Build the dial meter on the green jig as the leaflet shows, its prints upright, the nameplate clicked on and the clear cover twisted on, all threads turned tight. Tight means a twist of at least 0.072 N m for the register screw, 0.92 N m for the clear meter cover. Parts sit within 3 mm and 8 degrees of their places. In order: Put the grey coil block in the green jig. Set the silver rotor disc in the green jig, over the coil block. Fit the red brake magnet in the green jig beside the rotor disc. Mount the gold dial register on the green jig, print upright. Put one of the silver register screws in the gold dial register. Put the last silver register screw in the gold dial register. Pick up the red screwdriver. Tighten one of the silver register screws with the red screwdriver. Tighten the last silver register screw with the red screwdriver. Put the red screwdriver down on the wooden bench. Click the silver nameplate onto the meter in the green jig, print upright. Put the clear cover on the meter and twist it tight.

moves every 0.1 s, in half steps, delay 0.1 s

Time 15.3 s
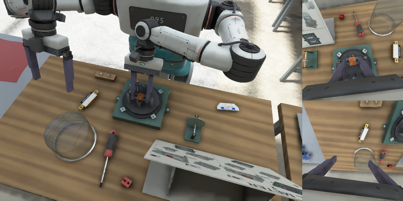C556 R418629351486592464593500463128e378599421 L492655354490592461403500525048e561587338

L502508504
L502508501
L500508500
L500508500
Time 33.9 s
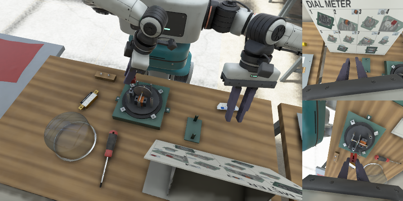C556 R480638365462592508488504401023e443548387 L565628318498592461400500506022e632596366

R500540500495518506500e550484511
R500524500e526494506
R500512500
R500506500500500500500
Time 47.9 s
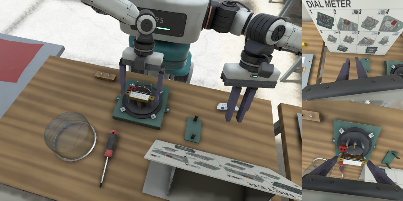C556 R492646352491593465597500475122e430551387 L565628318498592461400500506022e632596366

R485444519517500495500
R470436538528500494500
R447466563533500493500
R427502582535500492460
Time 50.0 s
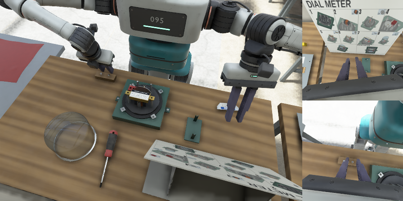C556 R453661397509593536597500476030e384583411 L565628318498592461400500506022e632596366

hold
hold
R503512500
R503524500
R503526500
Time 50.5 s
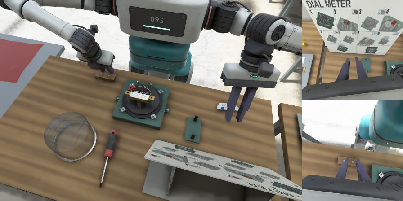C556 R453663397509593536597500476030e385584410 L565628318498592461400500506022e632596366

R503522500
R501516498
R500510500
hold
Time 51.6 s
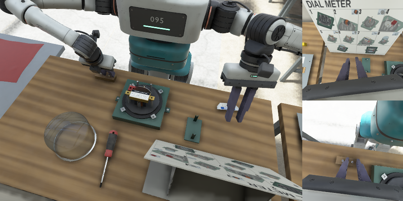C556 R454667397509593536597500476012e385585408 L565628318498592461400500506022e632596366

hold
hold
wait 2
R500482500
R500460500
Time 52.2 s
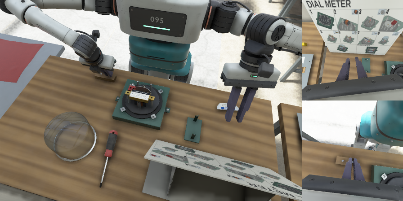C556 R454666397509593536597500476008e385585409 L565628318498592461400500506022e632596366

R502430497e502470514
R510408490e512454507
R536414467
R563436443
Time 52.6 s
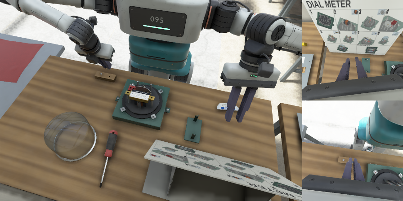C556 R457649394509593536597500475008e388576409 L565628318498592461400500506022e632596366

R578454427
R584464423
R585468425
R585470422e585476435
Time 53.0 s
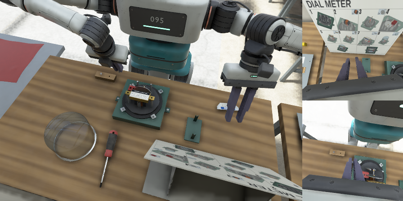C556 R475640378508593537597501476008e405569390 L565628318498592461400500506022e632596366

R585470422
R585470422
R585470422
R581476424
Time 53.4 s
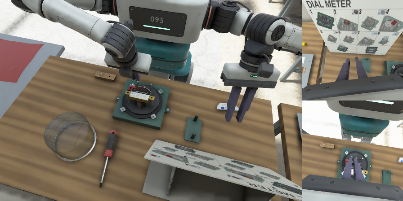C556 R493633361509592537597501476008e425566378 L565628318498592461400500506022e632596366

R563500440
R541526461
R519536479
R505534491
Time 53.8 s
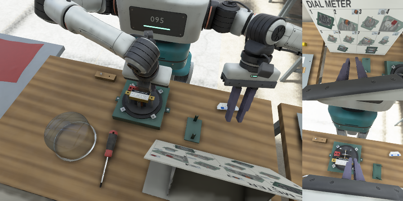C556 R503636352509592537597500476008e437570372 L565628318498592461400500506022e632596366

R498524499
R499512502
R500506500
hold
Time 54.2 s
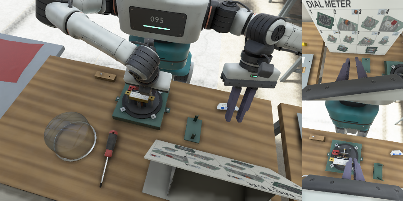C556 R503639351509593536597500476008e437571371 L565628318498592461400500506022e632596366

hold
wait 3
R500504500
R501506498
R500506497
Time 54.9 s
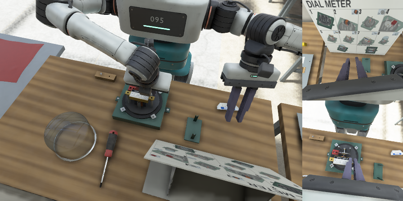C556 R503640351509593536597500476008e437572371 L565628318498592461400500506022e632596366

R500506497
R500508500
R500508500
R500508500
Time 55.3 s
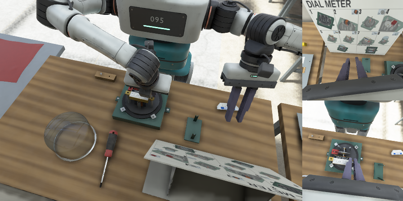C556 R503641351509593537597500476008e437573371 L565628318498592461400500506022e632596366

R500508500
R500510500
hold
hold
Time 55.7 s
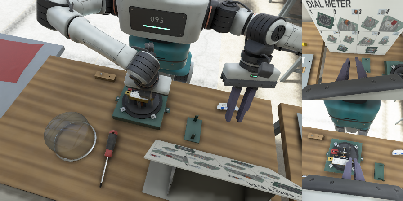C556 R503643351509593536597500476008e437573370 L565628318498592461400500506022e632596366

R500500500
hold
hold
R500500500500500500514
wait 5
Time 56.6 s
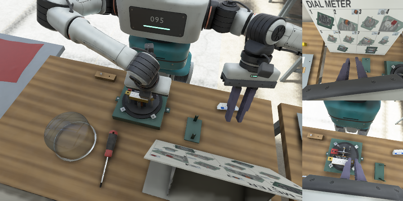C556 R503643351509593536597500476022e437573370 L565628318498592461400500506022e632596366

hold
hold
R500480500
R495462503
R471456523
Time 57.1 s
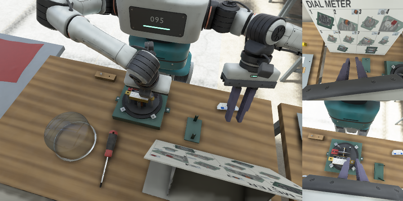C556 R503639351509593536597500476022e436572371 L565628318498592461400500506022e632596366

R444464545
R422484563e411476547
R408504575500500500508e401486557
R404514579e396498563
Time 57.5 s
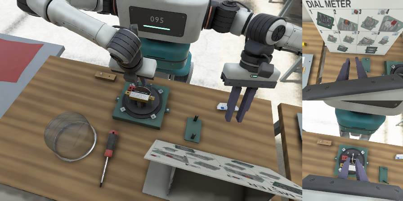C556 R487635364509593536597500475022e418567381 L565628318498592461400500506022e632596366

R402516578e401508570
R402516578e406514576
R402516578e411522583
R402516578e415530591
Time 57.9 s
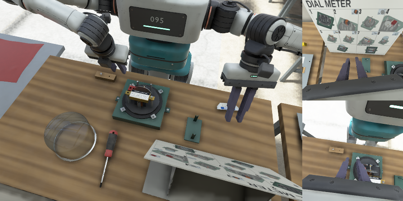C556 R466639381510593535597499475030e397570398 L565628318498592461400500506022e632596366

R402520578e422540599
R406530576e432550602
R417544567e444558593
R446566542e466550555
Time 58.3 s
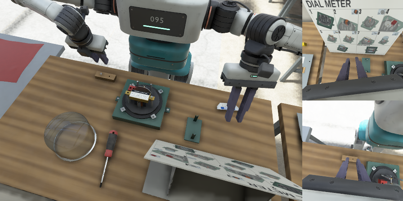C556 R447645397510593535597499475030e382581420 L565628318498592461400500506022e632596366

R479580517
R495566503
R498544499
R500526500
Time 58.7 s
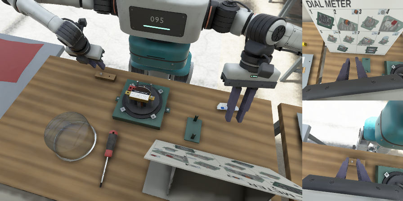C556 R444659399509593536597500476030e380587421 L565628318498592461400500506022e632596366

R500514500
hold
hold
hold
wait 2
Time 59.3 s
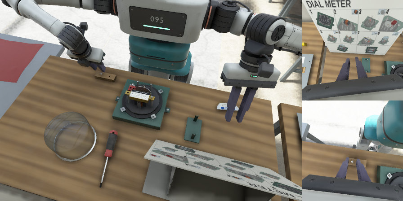C556 R444661399509593536597500476030e380587421 L565628318498592461400500506022e632596366

R500512500
R502524501
R502526501
R499522502
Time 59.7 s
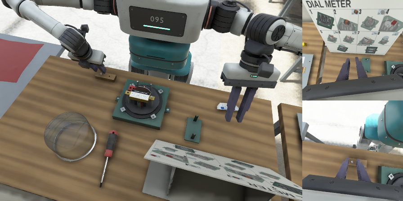C556 R444665399509593536597500476030e380589420 L565628318498592461400500506022e632596366

R498516499
R500510500
R500504500
hold
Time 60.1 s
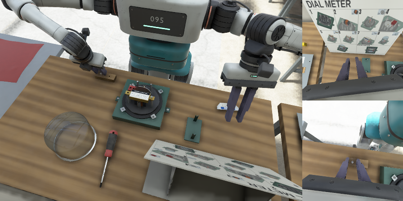C556 R444667399509593536597500476030e380590420 L565628318498592461400500506022e632596366

R500500500500500500470
hold
hold
hold
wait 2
